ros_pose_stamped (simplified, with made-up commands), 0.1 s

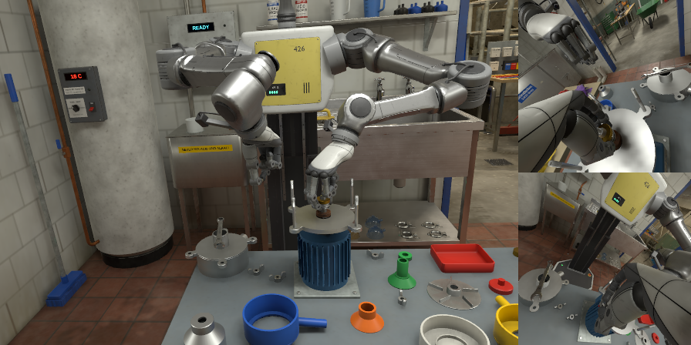R 655 -54 303, 0 -1 -100, -94 34 0, 1, tips 18 39 122, 19 64 123, 7 48 71, -11 45 62. L 593 84 222, 0 0 -100, -71 71 0, 21, tips 15 -31 134, 26 -67 135, 6 -69 135, -11 -44 65. Base. Camera 1456 42 602, -94 -12 -32, -10 99 -7
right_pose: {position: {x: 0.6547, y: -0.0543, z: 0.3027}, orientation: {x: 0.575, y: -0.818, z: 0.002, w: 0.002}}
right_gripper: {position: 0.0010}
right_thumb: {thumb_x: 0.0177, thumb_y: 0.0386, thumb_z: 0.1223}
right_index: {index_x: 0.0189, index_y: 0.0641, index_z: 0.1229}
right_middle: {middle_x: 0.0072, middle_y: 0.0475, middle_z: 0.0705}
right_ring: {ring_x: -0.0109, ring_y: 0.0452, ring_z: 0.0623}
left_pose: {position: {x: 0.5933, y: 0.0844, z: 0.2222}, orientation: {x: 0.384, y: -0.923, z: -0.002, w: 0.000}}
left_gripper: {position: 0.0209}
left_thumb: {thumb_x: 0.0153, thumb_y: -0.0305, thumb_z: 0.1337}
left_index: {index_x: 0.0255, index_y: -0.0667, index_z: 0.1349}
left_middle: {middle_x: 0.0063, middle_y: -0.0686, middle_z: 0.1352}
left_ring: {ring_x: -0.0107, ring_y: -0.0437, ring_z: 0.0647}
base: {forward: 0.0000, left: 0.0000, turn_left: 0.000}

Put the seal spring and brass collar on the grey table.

right_gripper: {position: 0.0000}
right_thumb: {thumb_x: 0.0158, thumb_y: 0.0428, thumb_z: 0.1209}
right_index: {index_x: 0.0195, index_y: 0.0601, index_z: 0.1214}
right_middle: {middle_x: 0.0072, middle_y: 0.0475, middle_z: 0.0706}
right_ring: {ring_x: -0.0109, ring_y: 0.0452, ring_z: 0.0624}
left_pose: {position: {x: 0.5929, y: 0.0855, z: 0.2466}, orientation: {x: 0.384, y: -0.923, z: -0.002, w: 0.000}}
left_gripper: {position: 0.0060}
left_thumb: {thumb_x: 0.0153, thumb_y: -0.0435, thumb_z: 0.1297}
left_index: {index_x: 0.0245, index_y: -0.0608, index_z: 0.1329}
left_middle: {middle_x: 0.0064, middle_y: -0.0601, middle_z: 0.1317}
left_ring: {ring_x: -0.0107, ring_y: -0.0447, ring_z: 0.0617}
base: {forward: 0.0000, left: -0.0001, turn_left: 0.000}
